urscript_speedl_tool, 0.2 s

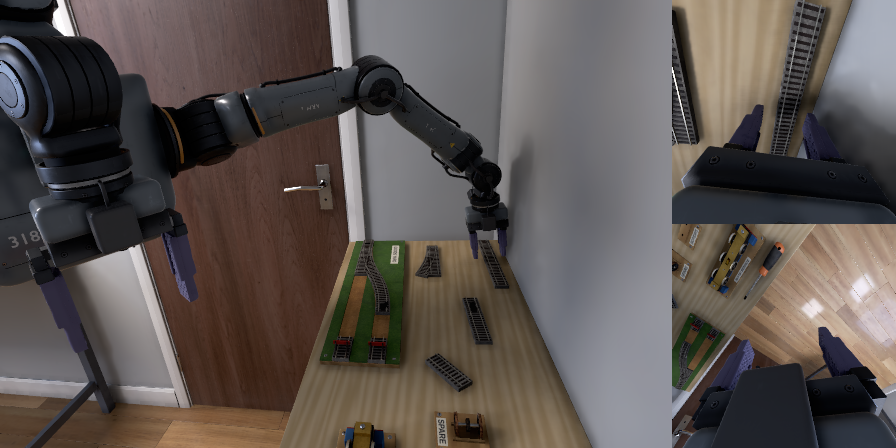R -217 204 330, 0 100 0, -75 0 -67, 94. L 349 488 925, 11 99 -2, 98 -11 -17, 56. Base. Camera 522, -4 37 93, 100 10 0

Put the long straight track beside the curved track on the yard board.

speedl(in_tool([0.000, 0.000, 0.000, 0.00, 0.00, 0.00]), a=5) # right
rq_move(0) # right
speedl(in_tool([-0.005, -0.011, 0.059, 0.04, 0.00, -0.04]), a=5) # left
rq_move(102) # left
set_base([0.000, 0.000, 0.00])
